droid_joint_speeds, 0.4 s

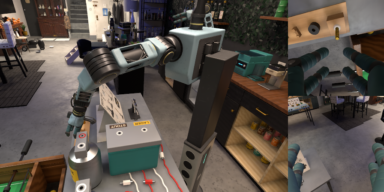R joints 11 58 49 118 95 -88 85, 433 -397 639, 83 44 -35, 45 -89 -7, 112, tips 19 -66 131, 19 66 131, -19 66 131, -19 -66 131. L joints 23 92 -69 100 54 -36 -14, 355 546 129, 25 23 -94, -67 74 0, 22, tips 19 19 131, 19 -19 131, -19 -20 131, -19 19 131. Torso joints 928. Base. Camera -352 790 735, 59 -65 -49, -72 -69 4

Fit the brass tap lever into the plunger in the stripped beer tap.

[0.00, 0.00, 0.00, 0.00, 0.00, 0.00, 0.00, 0.00, 0.000, 0.000, 0.000, 0.000, 0.000, 0.000, 0.000, 0.000, 0.000, 0.000, 0.000, 0.000, -0.01, -0.01, 0.00, -0.01, -0.01, 0.00, 0.02, 0.81, 0.000, 0.000, 0.000, 0.000, 0.000, 0.000, 0.000, 0.000, 0.000, 0.000, 0.000, 0.000, 0.000, 0.000, 0.000, 0.000]
